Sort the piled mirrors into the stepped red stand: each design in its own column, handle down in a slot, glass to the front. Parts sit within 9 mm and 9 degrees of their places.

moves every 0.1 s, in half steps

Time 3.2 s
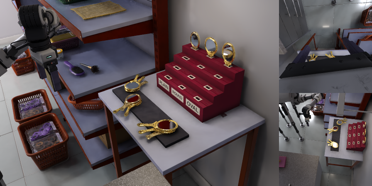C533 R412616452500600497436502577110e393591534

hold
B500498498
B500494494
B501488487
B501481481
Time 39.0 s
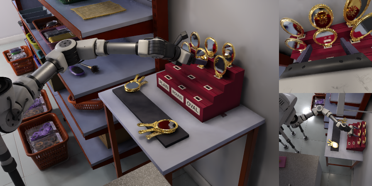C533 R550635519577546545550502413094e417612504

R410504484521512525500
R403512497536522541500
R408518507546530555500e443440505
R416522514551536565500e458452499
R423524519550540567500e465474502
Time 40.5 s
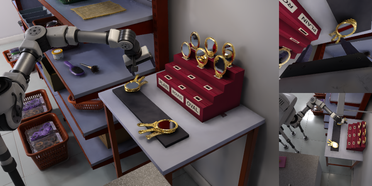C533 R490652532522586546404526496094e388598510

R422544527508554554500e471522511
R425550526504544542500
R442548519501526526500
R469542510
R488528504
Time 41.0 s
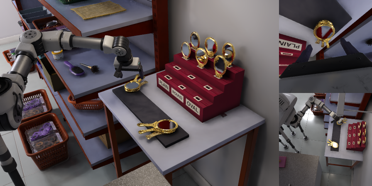C533 R476663536511589544403500523094e381602512

hold
R500500500500500500500
hold
hold
hold
R502512501
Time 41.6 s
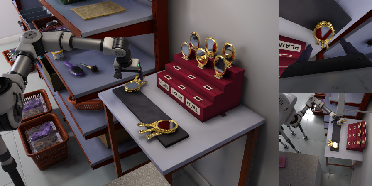C533 R476665537510589544403500523094e380603512

R503528503500502500500
R503538503500504500500
R502538501
R500530500
R500522500
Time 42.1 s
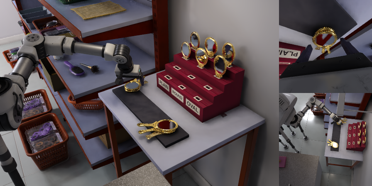C533 R476673537511589544403500524094e381607513

R500512500
hold
hold
R500500500
R500500500500500500492
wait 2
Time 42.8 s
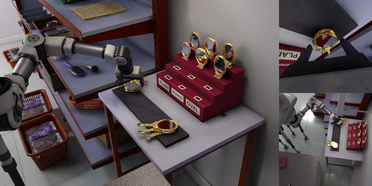C533 R476674537511589544403500524086e381608514

hold
R500500500500500500492
hold
R500500500500500500492
hold
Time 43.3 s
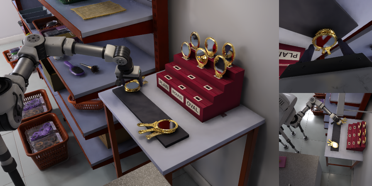C533 R476674537511589544403500524079e381608514

R500500500500500500492
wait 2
R500484500
R502462501
R508432496500494494500
R516414491499484485500
R530408483497466467500
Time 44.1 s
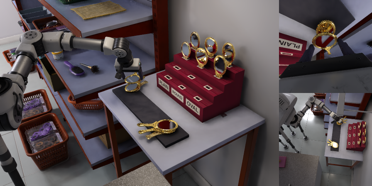C533 R478662536513589544402505520079e381602512

R540416478494450453500
R547430477491442443500e497502501
R549442475488440438500
R551452472483440436500
R553456471479442435500
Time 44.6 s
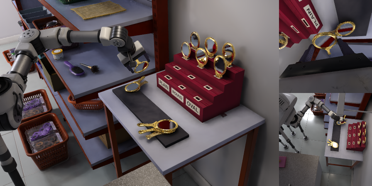C533 R489645530533582548419550470079e381602512

R557458467475444435500
R558462468470446436500
R561466467468448435500
R561468467466450436500
R562468465462452435500
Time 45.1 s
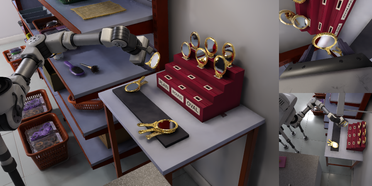C533 R505635522553569548479566428079e387609513

R563470468458454436500
R564474470456458435500
R568474472453460436500
R576474472451464437500
R585474476452470444500
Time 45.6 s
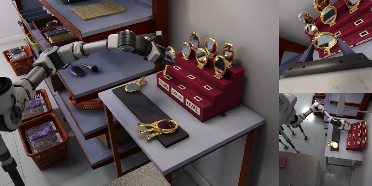C533 R522628514571553546539526411079e399624513

R594480487464480459500
R596486499479488475500
R578496507
R551502512499498496500
R523502513
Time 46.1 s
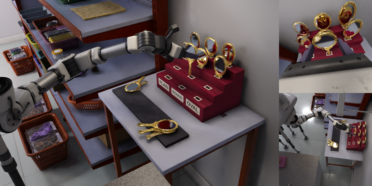C533 R543626514576546545551500414079e415629507

hold
R500500500
hold
hold
hold
R499506502500502500500
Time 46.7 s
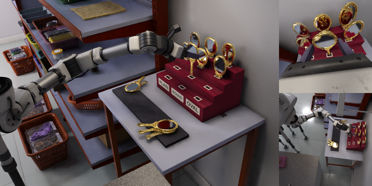C533 R544626515577546545551500414079e416629506

R499514504500504500500
R497522503
R497524501
R500530500
R500536500
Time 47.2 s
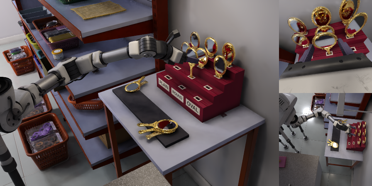C533 R543633515577546544549500413079e414633507

R500542500
R500544500
R501542498
R499536497
R498526499
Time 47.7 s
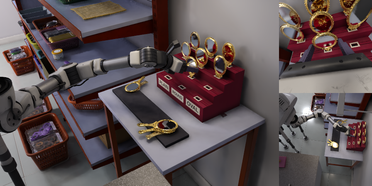C533 R543643515577546544549500413079e413639507

R500516500
R500508500
hold
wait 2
R500500500500500500513
hold
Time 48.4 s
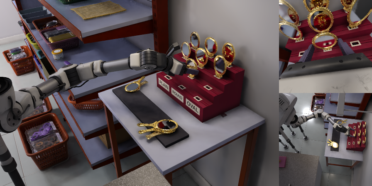C533 R543645515577546544549500413079e413641507

hold
hold
hold
hold
hold
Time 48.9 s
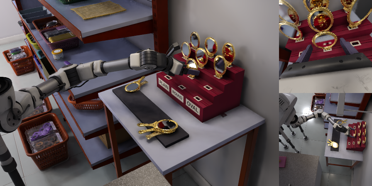C533 R543645515577546544549500413092e413641507

hold
hold
hold
hold
hold
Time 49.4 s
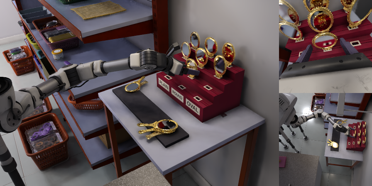C533 R543645515577546544549500413092e413641507

hold
hold
R481498493
R461496486501502503500
R433498486514508514500e449478524
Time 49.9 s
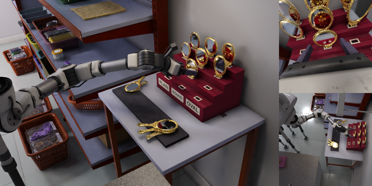C533 R540644514577546544549501413092e410641508

R415502493528516527500e437458528
R413506504544528544500
R423510512552538557500
R433514520556544563500
R436514523555546565500
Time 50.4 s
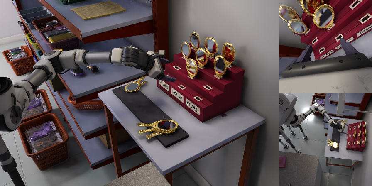C533 R520646515568558545516548414092e395625514

R439516527551550563500
R441516527548552562500
R442516530545556563500
R444516531543558563500
R444516531539560561500
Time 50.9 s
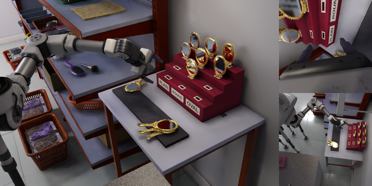C533 R505650522553573544447569451092e386606513

R443518533537562562500
R444518531534566564500
R444520531531568562500e485494499
R444522531527570561500e483516506
R443526533521570559500e483512505
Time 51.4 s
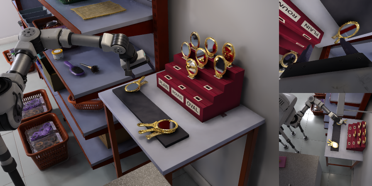C533 R490655530534584542406532513092e381601512

R438532535518564551500
R436540534515554542500
R450544526507534526500
R471540515502514511500
R487526506
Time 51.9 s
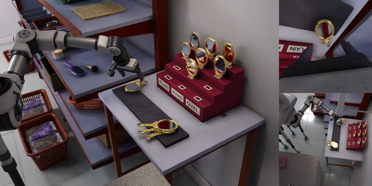C533 R477665537523589539413501550092e374602512

hold
hold
hold
hold
R500516500500502500500
R500530500
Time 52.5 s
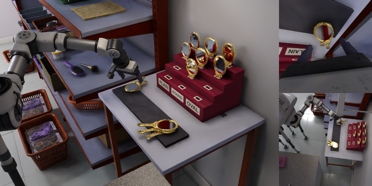C533 R477668537523589539414500551092e374603512

R500540500500502500500
R503538499502502501500
R501534498
R500524500
R499512502
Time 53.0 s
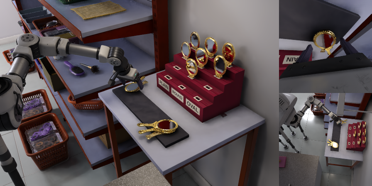C533 R477676537523589539414500551092e375607514

R500504500
hold
hold
R500500500500500500492
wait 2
R500500500500500500492
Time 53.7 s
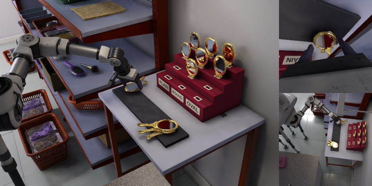C533 R477676537523589539414500551084e375607514

hold
R500500500500500500492
hold
R500500500500500500492
hold
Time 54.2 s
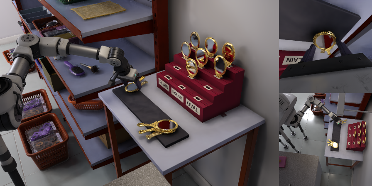C533 R477676537523589539414500551070e375607514

hold
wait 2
R500484500
R503466499498500499500
R514440490498494495500
R529424479497484486500
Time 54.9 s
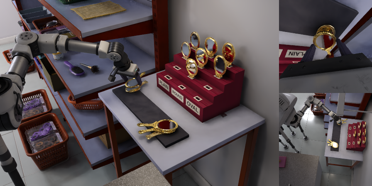C533 R479668536524589539413502549070e375604513

R548422462493466474500
R560428452488450462500
R563440449484440451500
R560448452481436446500
R558456453476436444500e525514503
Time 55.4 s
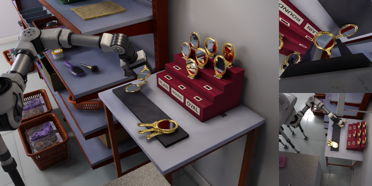C533 R493652524538582543409541502070e382600511

R560458454473438445500e528520504
R562460452469440444500
R561460450467442443500
R561464450466442443500
R560464452463444444500
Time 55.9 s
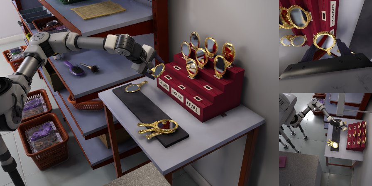C533 R509642511554572545452569446070e391606512

R561464450459448443500
R561462450457450442500
R563462451455452441500
R564464453453454442500
R566464454450456444500
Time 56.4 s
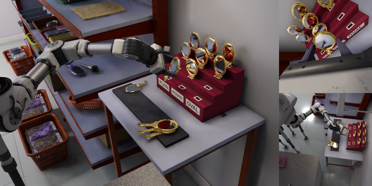C533 R525633499568558545516548414070e404615510

R568464454448458443500
R580464455452464446500
R592466459458470453500
R598472470469480467500
R597482484483490481500
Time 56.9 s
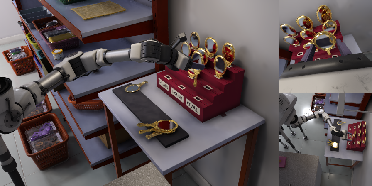C533 R548625490576547545550502413070e424625502

R577492500
R552500510
R524502511
R507498505500500500500
R499498502
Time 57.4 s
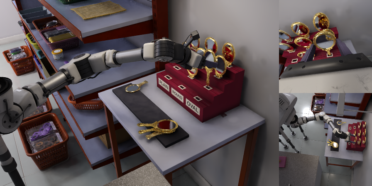C533 R557625491577546545550500414070e432625496

hold
hold
R501502503
R503506503501502498500
R503508503
R501510503
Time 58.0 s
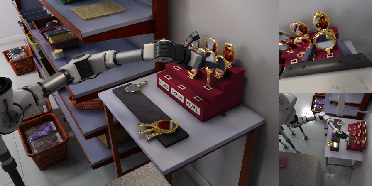C533 R557626492577545544550500413070e432626496

R499514502
R500522500
R500530500
R501536498
R498540499
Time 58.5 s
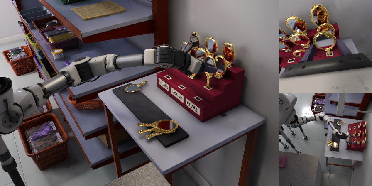C533 R558632492577545544550500413070e431630497

R498544499
R500542500
R500536500
R500526500
R500514500
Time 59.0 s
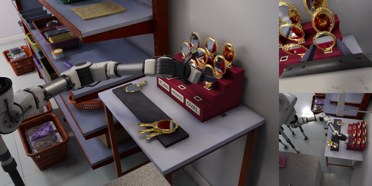C533 R558642492577545544550500413070e430635497

R500506500
hold
hold
hold
R498500499500502500513
hold
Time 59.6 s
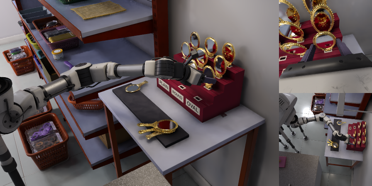C533 R557643492578546544549500413072e430636497

R500498500500500500500
hold
hold
hold
hold
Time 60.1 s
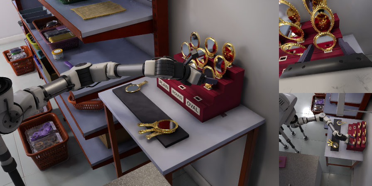C533 R558643492577545544549500413083e430636497

hold
hold
hold
hold
hold
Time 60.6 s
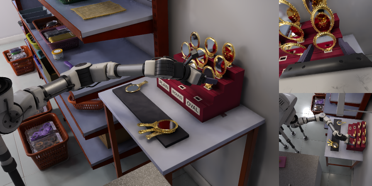C533 R558643492577546544549500413083e430636497

hold
hold
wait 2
R481498493
R460496487501502503500
R429498491511506510500e452490533
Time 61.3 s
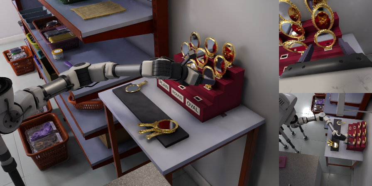C533 R554643490577546544549501413083e428636499

R408502502522514521500e433474544
R401510519538526535500e418454549
R409516535551538548500
R420518543556546557500
R428516546557550559500
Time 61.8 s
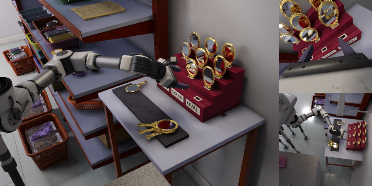C533 R533645494573553543525538411083e409624510

R434518546555552559500
R437520549554556556500
R437518549552558555500
R437518551550560555500
R437518549548562556500
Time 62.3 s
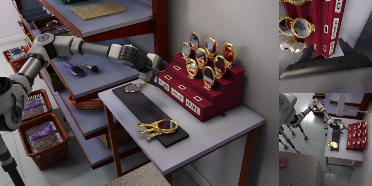C533 R516649506562568540458572444083e393606511

R437518549546566555500
R437518549542568554500e455468496
R437518549541570551500e457504506
R440520548539572550500e461512507
R438522548535574549500e463502503
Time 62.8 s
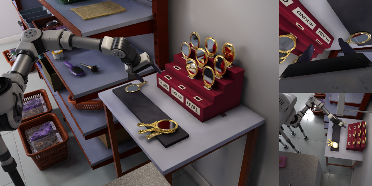C533 R498655520548581535412545518083e381601512

R435522549533576548500e464492500
R432526552530574547500e464496500
R431536556524564541500
R431544554517550530500
R447546540509530516500
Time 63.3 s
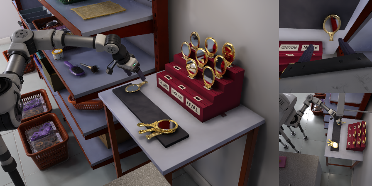C533 R481663534536589530431504572083e371601512

R468542523504512508500
R488526509
hold
hold
hold
hold
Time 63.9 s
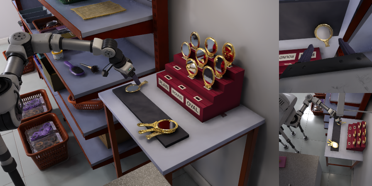C533 R477668537534589529434500575083e368604513

R502514501
R502528501500502500500
R502540501
R500538500501502498500
R500532500
